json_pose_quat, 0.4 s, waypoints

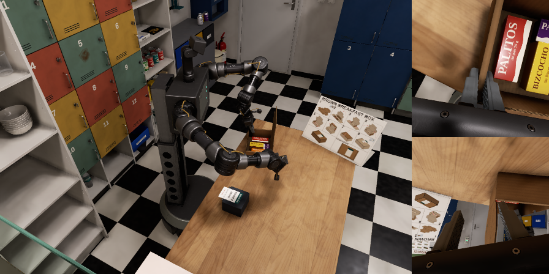R 598 -204 130, 7 80 -60, -95 -13 -29, 54. L 439 131 59, 35 1 -94, 1 -100 -1, 9. Base. Camera 474 -1444 1305, -18 75 -64, 98 20 -3
{"right": {"position": [0.598, -0.204, 0.130], "rotation": [0.379, -0.716, 0.538, 0.235], "gripper": 0.054}, "left": {"position": [0.439, 0.131, 0.059], "rotation": [0.004, -0.984, -0.004, -0.175], "gripper": 0.009}, "base": [0.000, 0.000, 0.000]}

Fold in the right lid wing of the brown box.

{"right": {"position": [0.629, -0.174, 0.119], "rotation": [0.388, -0.590, 0.601, 0.374], "gripper": 0.056}, "left": {"position": [0.438, 0.131, 0.055], "rotation": [0.004, -0.985, -0.007, -0.174], "gripper": 0.000}}
